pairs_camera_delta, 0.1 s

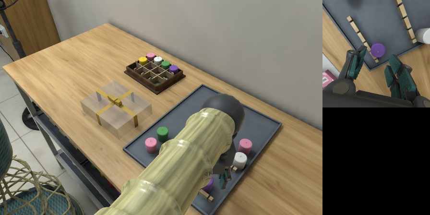R 124 182 659, 2 72 69, 100 -2 -1, 54. Base. Camera 675, -3 -72 -69

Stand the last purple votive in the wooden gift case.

position x=+1 y=+10 z=+9 | base forward=+0 left=+0 turn_left=+0.0
